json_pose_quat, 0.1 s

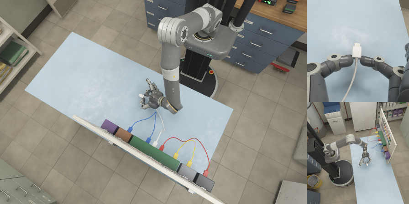R 532 -182 68, -6 -78 -62, -99 -3 14, 13, tips 0 -21 158, 30 106 171, 0 14 159, -30 107 171. Base. Camera 822 112 1162, -25 -19 -95, -46 88 -6
{"arm": {"position": [0.532, -0.182, 0.068], "rotation": [0.343, 0.667, -0.607, 0.265], "gripper": 0.013, "thumb": [0.000, -0.021, 0.158], "index": [0.030, 0.106, 0.171], "middle": [0.000, 0.014, 0.159], "ring": [-0.030, 0.107, 0.171]}, "base": [0.000, 0.000, 0.000]}

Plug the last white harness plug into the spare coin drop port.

{"arm": {"position": [0.540, -0.186, 0.092], "rotation": [0.312, 0.715, -0.553, 0.294], "gripper": 0.000, "thumb": [0.000, -0.015, 0.154], "index": [0.030, 0.100, 0.174], "middle": [0.000, 0.005, 0.155], "ring": [-0.030, 0.105, 0.172]}}
